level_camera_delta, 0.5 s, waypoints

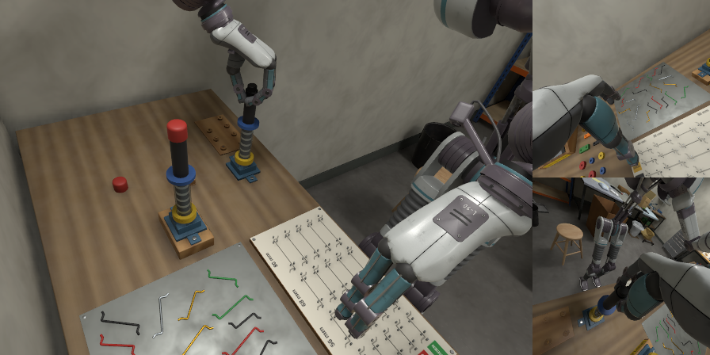R 8 417 694, 0 100 0, 97 0 -24, 7, tips 17 43 151, 35 79 155, 8 60 151. L 203 389 220, 0 100 0, 84 0 55, 119, tips 21 13 152, 30 -130 154, 6 -130 154. Base. Camera 644, 8 69 72, 99 -11 0

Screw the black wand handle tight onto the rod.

R499498501500482500502t500499500i500501500m500501500 L500500500 B500500500
